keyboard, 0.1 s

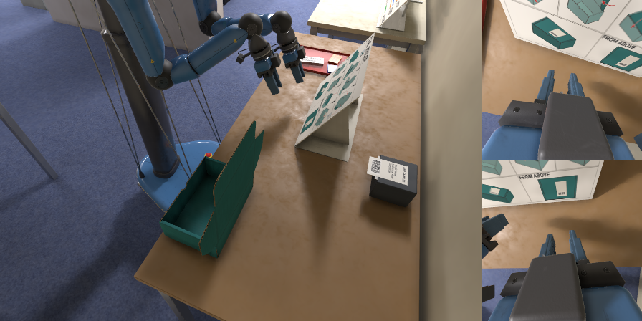R 123 585 850, 42 90 -12, -28 0 -96, 30. L 234 633 989, 42 90 -12, -28 0 -96, 30. Base. Camera 1547, 0 75 66, 100 0 0

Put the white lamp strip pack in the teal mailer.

B 8 28 0.5
